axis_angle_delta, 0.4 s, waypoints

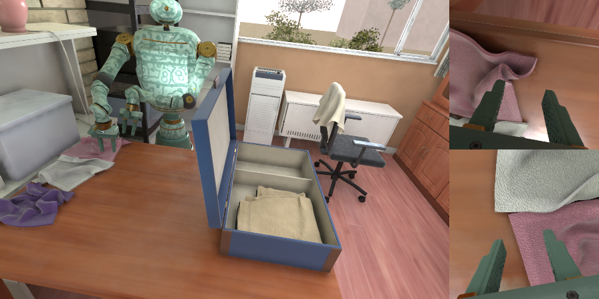R 588 -154 64, 0 -2 -100, 13 -99 2, 45. L 414 -128 72, 40 -10 -91, 17 98 -3, 44. Base. Camera 1522 431 709, -85 -2 -52, -8 99 9

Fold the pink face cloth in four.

right position: -0.2 0.1 -1.2; rotation: -0.93 -0.04 0.37 1.4
left position: -0.2 0.9 -1.2; rotation: -0.13 -0.01 -0.99 15.8; gripper: 4.0
base: 0.0 0.0 0.0
